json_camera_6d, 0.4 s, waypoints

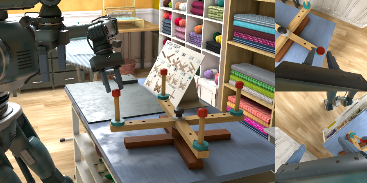R -232 -57 1005, 0 95 33, 17 -32 93, 110. L -81 -14 1270, 29 95 -12, -86 21 -46, 38. Base. Camera 634, 0 -95 -33
{"right": {"position": [-0.232, -0.057, 1.005], "rotation": [-0.986, -0.055, 0.158, 0.168, -0.322, 0.932], "gripper": 0.110}, "left": {"position": [-0.081, -0.014, 1.270], "rotation": [0.409, -0.238, -0.881, -0.865, 0.206, -0.458], "gripper": 0.038}, "base": [0.000, 0.000, 0.000]}

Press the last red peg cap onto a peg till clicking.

{"right": {"position": [-0.232, -0.057, 1.005], "rotation": [-0.986, -0.055, 0.158, 0.168, -0.322, 0.932], "gripper": 0.110}, "left": {"position": [-0.073, -0.030, 1.263], "rotation": [0.433, -0.225, -0.873, -0.866, 0.163, -0.472], "gripper": 0.038}, "base": [0.000, 0.000, 0.000]}
